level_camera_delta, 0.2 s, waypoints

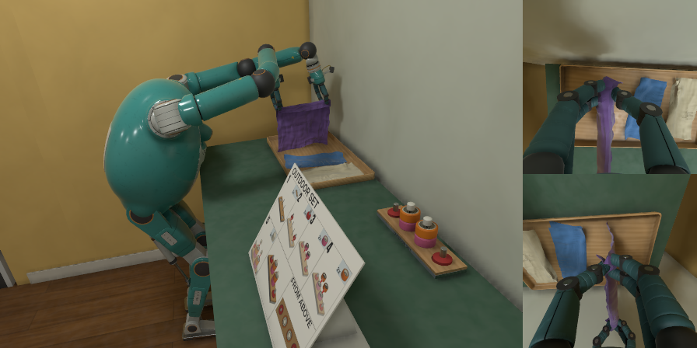R 38 444 1592, 15 99 6, -19 -3 98, 0, tips 0 -8 146, 12 3 147, -12 4 147. L 249 446 1627, 31 95 5, 18 -1 -98, 1, tips 0 7 146, 12 -8 148, -12 -15 146. Base. Camera 667, -4 43 90, 100 9 0

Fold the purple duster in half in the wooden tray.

R497507513501500499501t500514494i500491496m500490496 L498508513500500500499t500493497i500509497m500503499 B500500500
